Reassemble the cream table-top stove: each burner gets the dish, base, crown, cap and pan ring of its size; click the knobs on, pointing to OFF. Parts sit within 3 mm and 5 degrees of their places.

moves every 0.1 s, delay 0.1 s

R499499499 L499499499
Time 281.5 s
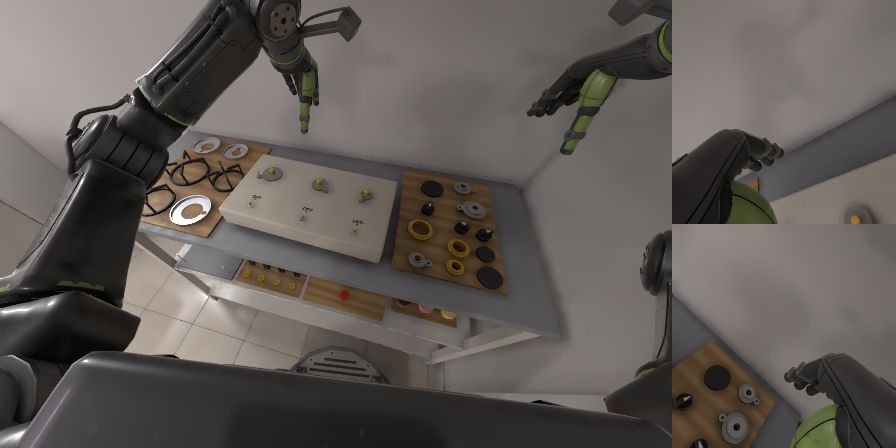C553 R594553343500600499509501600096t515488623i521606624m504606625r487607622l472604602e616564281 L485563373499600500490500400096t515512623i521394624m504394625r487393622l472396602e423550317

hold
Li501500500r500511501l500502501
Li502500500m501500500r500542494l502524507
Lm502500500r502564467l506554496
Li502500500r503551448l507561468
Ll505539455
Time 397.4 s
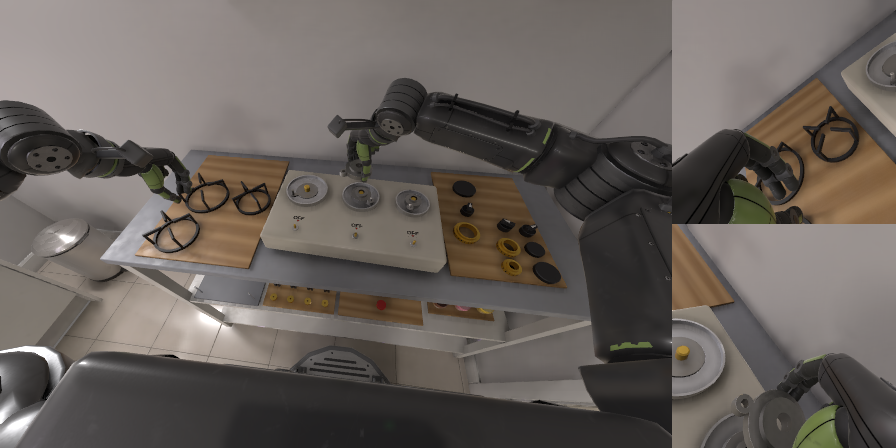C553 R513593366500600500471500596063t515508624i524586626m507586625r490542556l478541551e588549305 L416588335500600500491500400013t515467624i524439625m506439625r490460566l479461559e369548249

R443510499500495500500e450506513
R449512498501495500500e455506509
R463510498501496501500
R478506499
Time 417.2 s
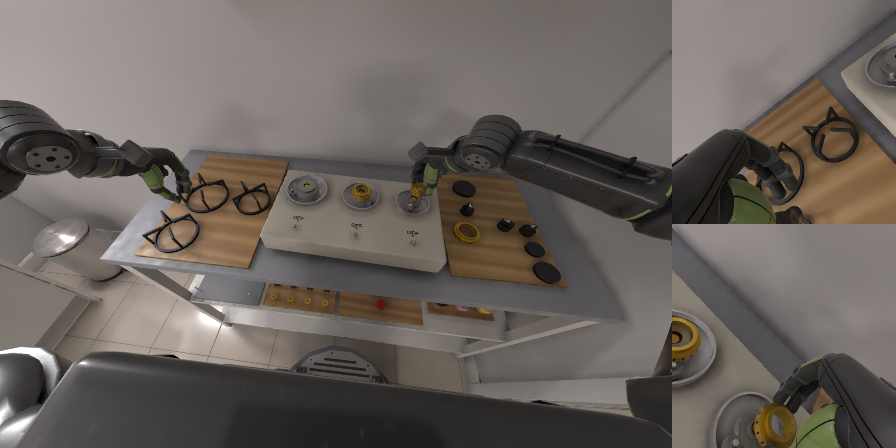C553 R555600356500600500492500600037t514520624i523572625m506573625r490543556l478542551e618552282 L416587335500600500491500400013t515467624i524439625m506439625r490460566l479461559e368548250

R498510500
R496520500
R496521500
R499514499
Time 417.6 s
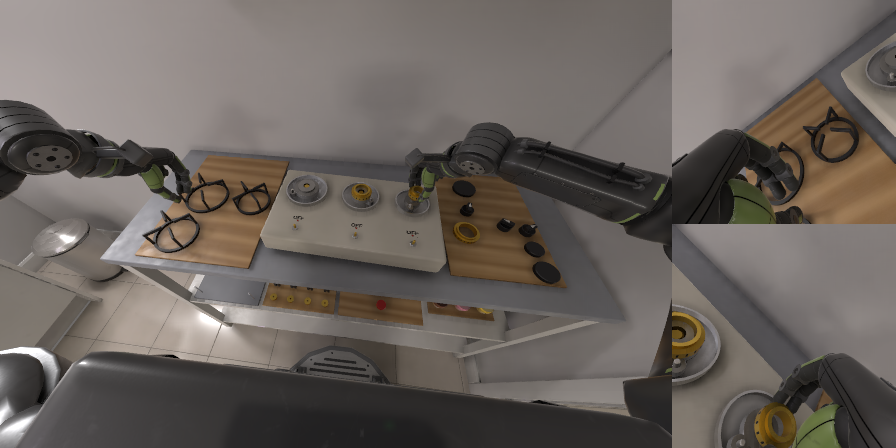C553 R554605356500600500492500600037t514520624i523572625m506573625r490543556l478542551e617554283 L416587335500600500491500400013t515467624i524439625m506439625r490460566l479461559e368548250

R501507498
hold
R501500499
hold
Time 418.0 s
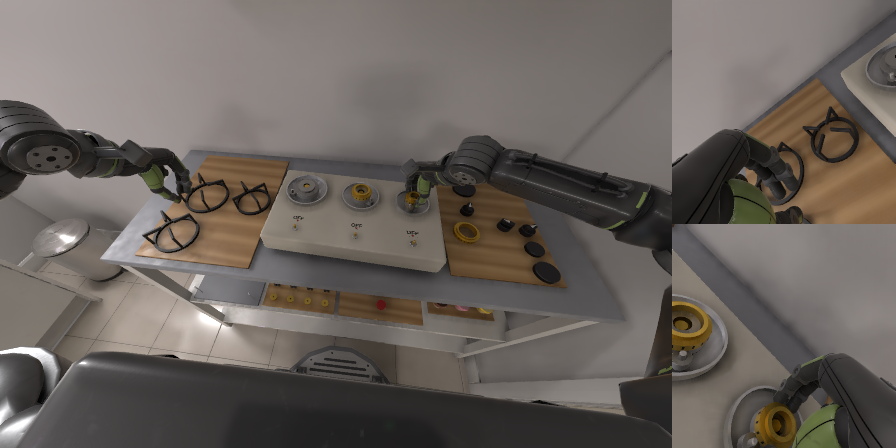C553 R554609356500600500492500600037t514520624i523572625m506572625r490543556l478542551e617556283 L416587335500600500491500400013t515467624i524439625m506439625r490460566l479461559e368548250

Rt501513498i499494499m501495499
R501499499t500504500i500498500m500498500
Rt500499500i500501500m500501500
R501499499t500497500i500503500m499503500
Rt500496500i500505500m500505500
Rt500494500i500507500m500507500r500500503l500498504
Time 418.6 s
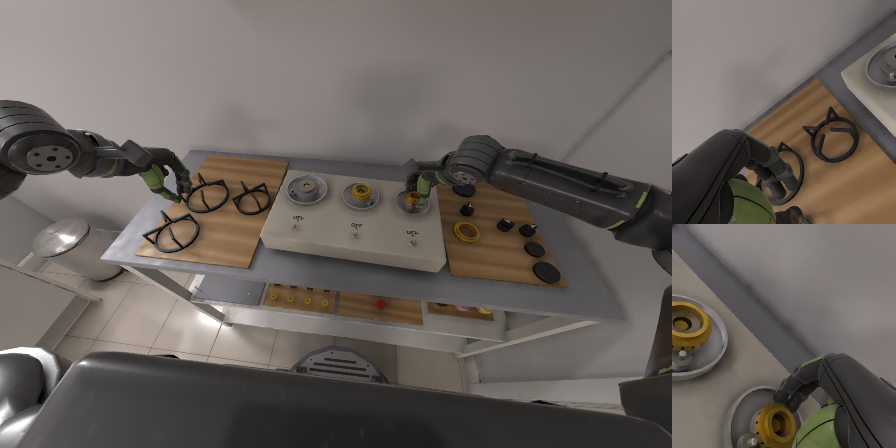C553 R554609356500600500492500600042t514517625i523574625m505575625r490543556l478542551e617556283 L416587335500600500491500400013t515467624i524439625m506439625r490460566l479461559e368548250

Rt501496500i500504500m501504500r500499504l500499503
Rt501499500r500498507l501498506
R501493499t501489500i500512500m500511500r500499504l500500503
R501484499t500485500i500515500m500515500r500500504l500500503
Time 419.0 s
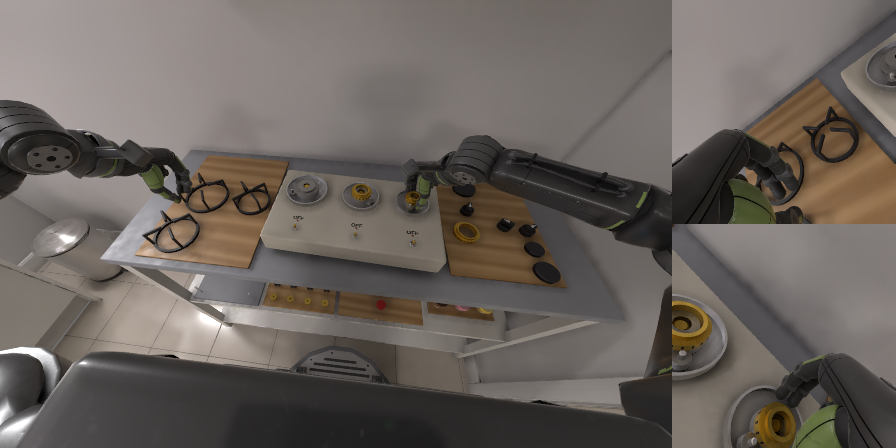C553 R554609356500600500492500600052t515513625i523580625m506580625r490541561l479540556e617556283 L416587335500600500491500400013t515467624i524439625m506439625r490460566l479461559e368548250

R508473496r500500502l500500502
R520465492r500500502
R537473486r500500502e521487472
R552491479r500500502l500500501e527492459
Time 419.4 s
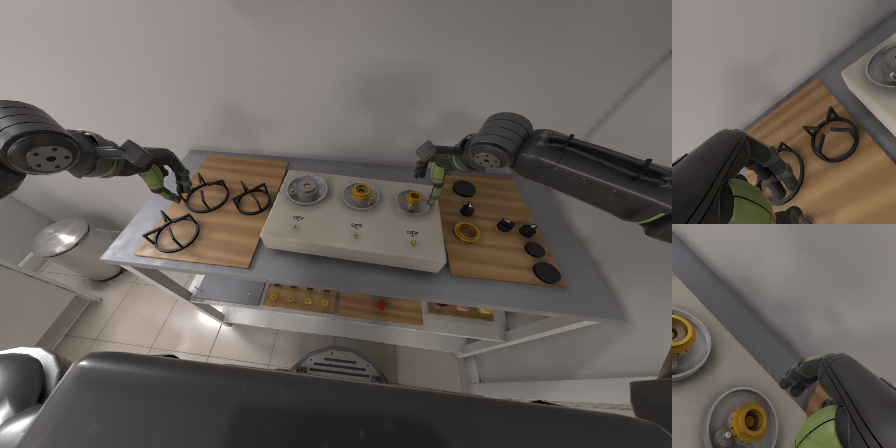C553 R560597354500600501492500600081t515499625i523594625m506594625r490541564l478540558e620552280 L416587335500600500491500400013t515467624i524439625m506439625r490460566l479461559e369548249

R559508477r500499501
R558520477r500499501
R552529480l501499501
R544535483
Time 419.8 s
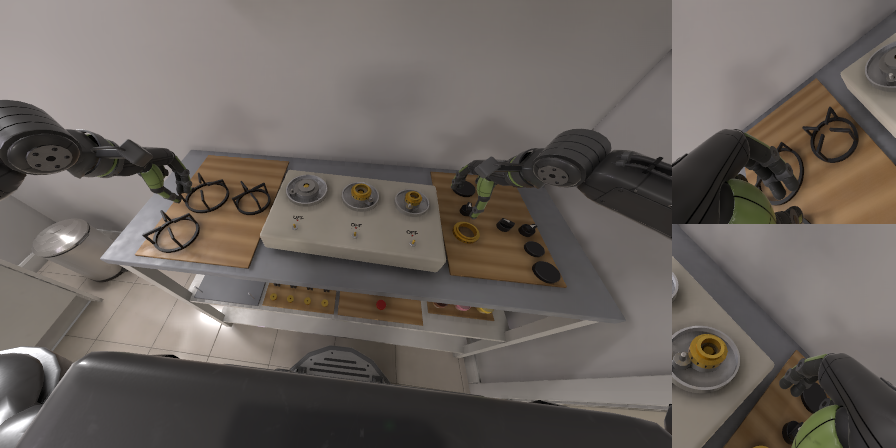C553 R584602345500600500492500600081t515498625i523594625m506595625r490540566l478540559e630552261 L416587335500600500491500400013t515467624i524439625m506439625r490460566l479461559e368548250

R531531488
R519523492
R509512496
R503504498501501500500
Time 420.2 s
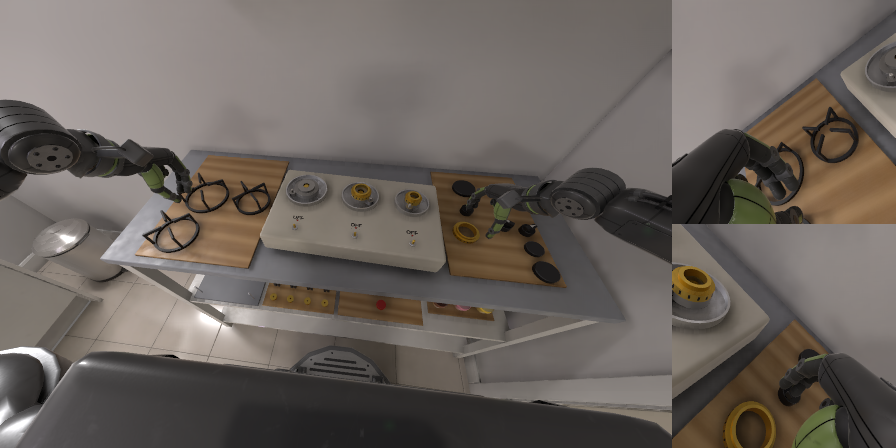C553 R596614341500600500492500600081t515498625i523594625m506595625r490540566l479539560e634554250 L416587335500600500491500400013t515467624i524439625m506439625r490460566l479461559e368548250

hold
R499499499500500500500
hold
hold
R499505501
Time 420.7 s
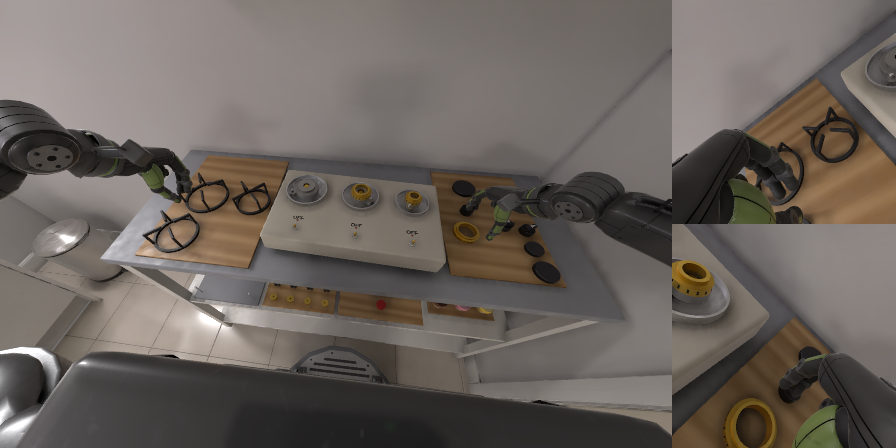C553 R596615341500600500492500600081t515498625i523594625m506595625r490540566l479539560e634555249 L416587335500600500491500400013t515467624i524439625m506439625r490460566l479461559e368548250

R498515503
R497522503
R498524503
R499521501
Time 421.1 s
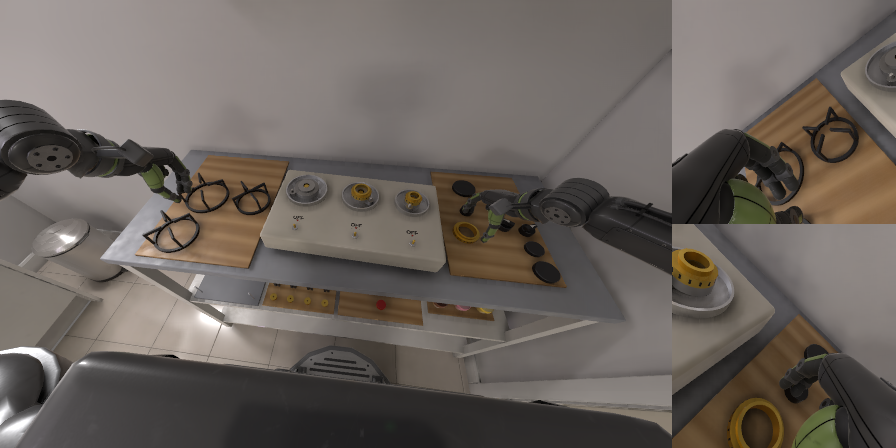C553 R595620342500600500492500600081t515498625i523594625m506595625r490540566l479539560e633556252 L416587335500600500491500400013t515467624i524439625m506439625r490460566l479461559e368548250

R499516499
R500512499
R500510499t500501500i500497500m500497500
R500506499t500511500i500488500m500488500
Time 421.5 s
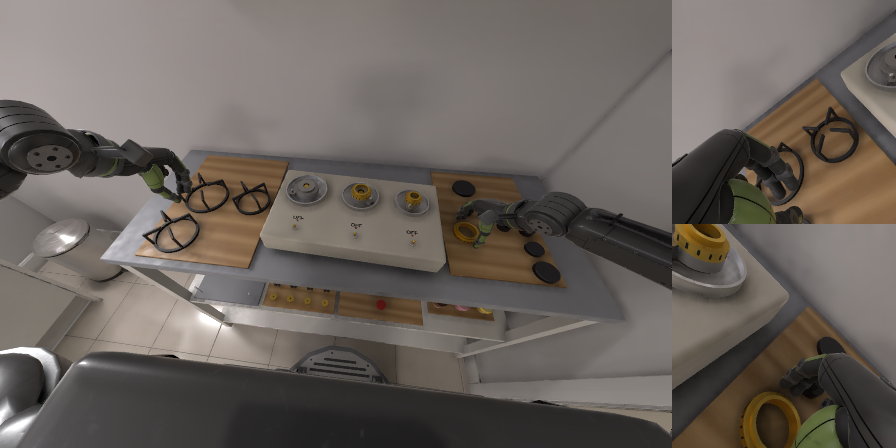C553 R595628342500600500492500600081t515498625i523594625m506595625r490540566l479539560e632559253 L416587335500600500491500400013t515467624i524439625m506439625r490460566l479461559e368548250

R500502499i500488500m500488500
R500501499t500510500i500495500m500495500e500498501
Rt500499500e500497501
Rt501506500i500497500m500497500r500500499l500500499
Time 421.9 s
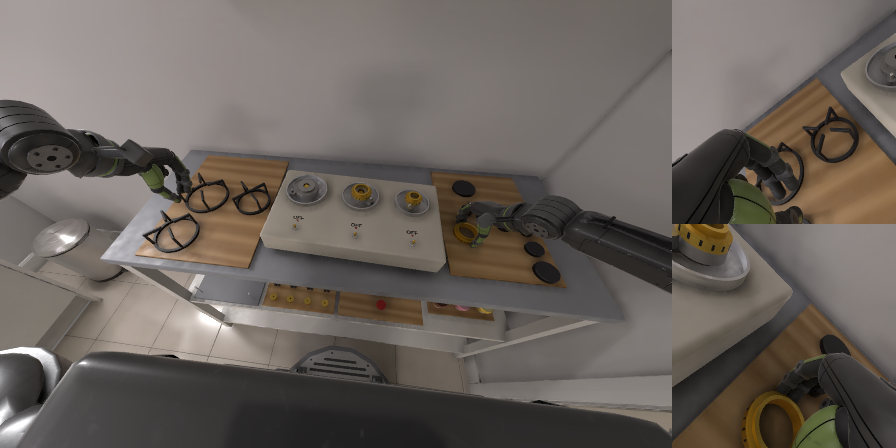C553 R595630343500600501492499600066t515505625i524585625m506586625r490540566l479539560e632559254 L416587335500600500491500400013t515467624i524439625m506439625r490460566l479461559e368548250

Rt501512500i500493500m500493500r500500497l500500497
Rt501518499i499491500m500491499l501500497
Rr500500497
Rt501518499i499490499m500491499r500500497l501501497
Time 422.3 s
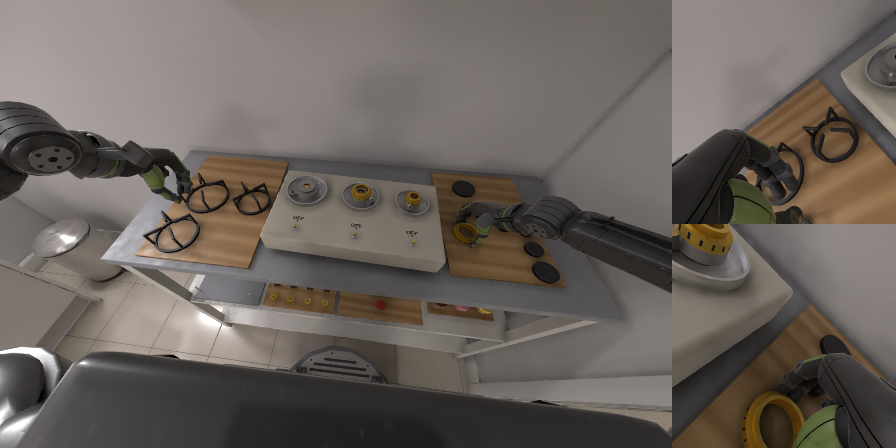C553 R595630343500600501492499600064t515506625i524585625m506585625r490540564l479539557e632559254 L416588335500600500491500400013t515467624i524439625m506439625r490460566l479461559e368548250

R501494498t501518499r500500497
R501485499r500500497
R496466501r500500497l500500498
R489449502
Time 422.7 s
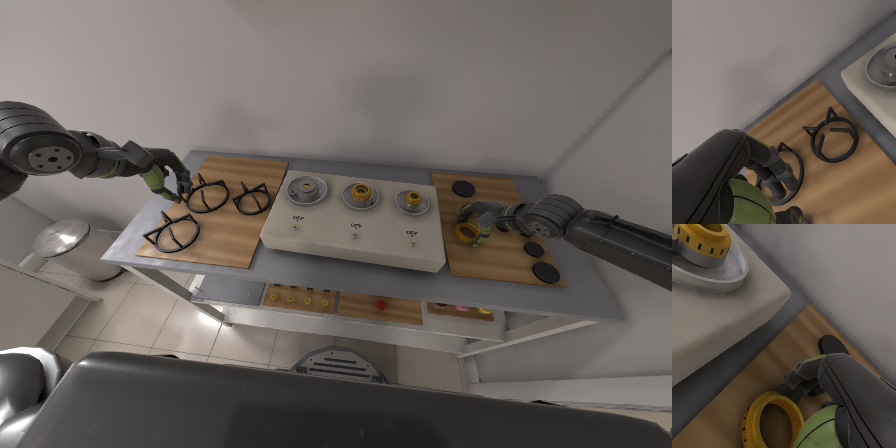C553 R595628342500600500492500600063t515506625i524584625m506584625r491540561l479540555e632558253 L416588335500600500491500400013t515467624i524439625m506439625r490460566l479461559e368548250

R476443504r500501497l500500498
R462446506
R450454509e489488535
R444462511r499501499l500501499
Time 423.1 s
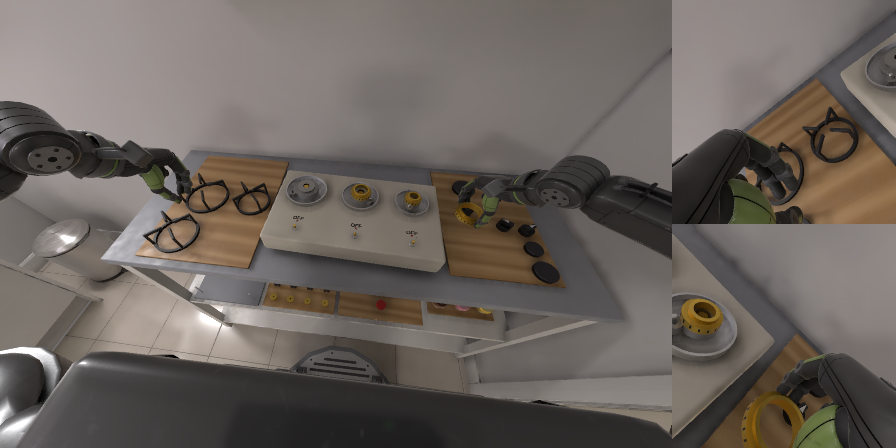C553 R585607345500600501492499600063t515506625i524584625m506584625r491540557l479540552e631554257 L415587335499600500491500400013t515467624i524439625m506439625r490460566l479461559e368548250

R440470512
R437475512
R435481512r500502499l500501499
R435485512e459489549
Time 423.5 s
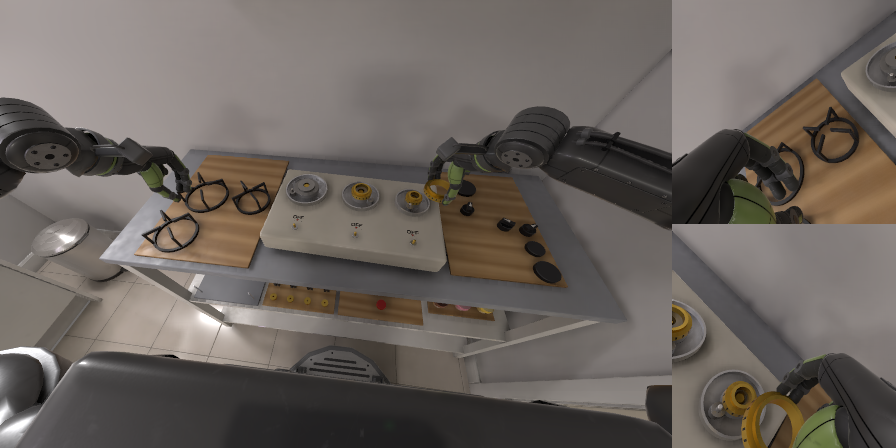C553 R560592350500600500492500600063t515506625i524584625m506584625r490541557l479541551e622549277 L416587335500600500491500400013t515467624i524439625m506439625r490460566l479461559e368548250

R434490512e454489546
R434494512 Le500498500
R434498512
R435501513
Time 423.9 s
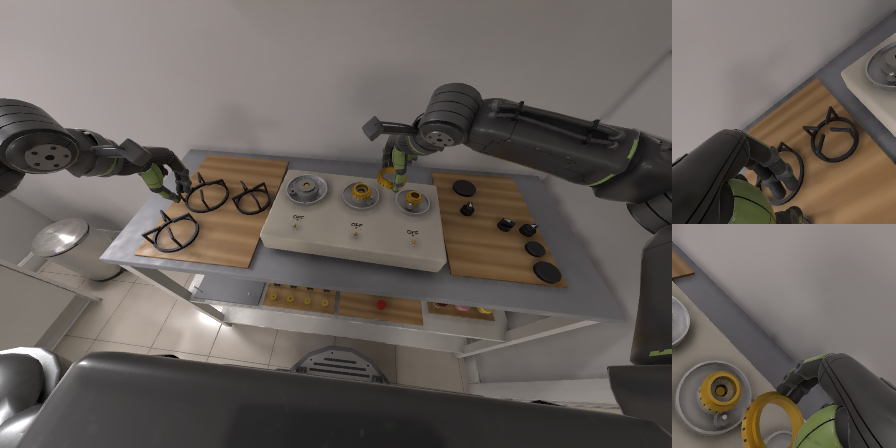C553 R531589355500600500492500600063t515506625i524584625m506584625r490543556l478542551e603546296 L416587335500600500491500400013t515467624i524439625m506439625r490460566l479461559e369548250

R435507512
R435510512
R438515511e439506516
R443519510e443508510
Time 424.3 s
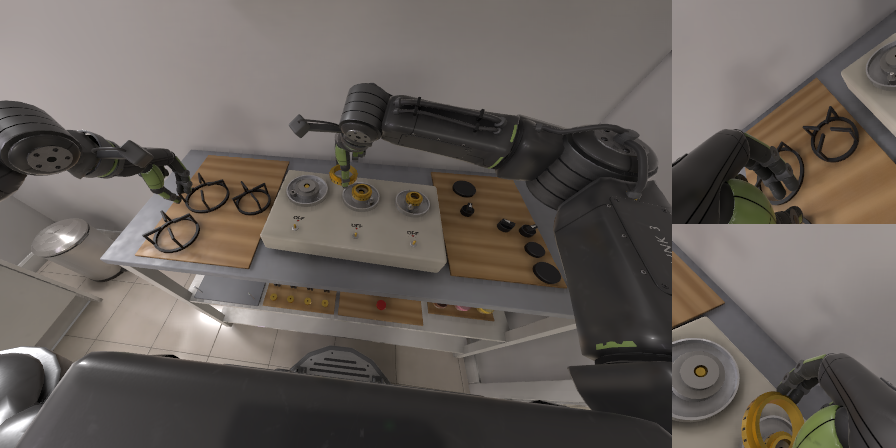C553 R502592361500600500492500600063t515506625i524584625m506584625r490543556l478542551e577547308 L416588335500600500491500400013t515467624i524439625m506439625r490460566l479461559e369548249

R456516508e454509505
R473512505
R489507502
R498502500
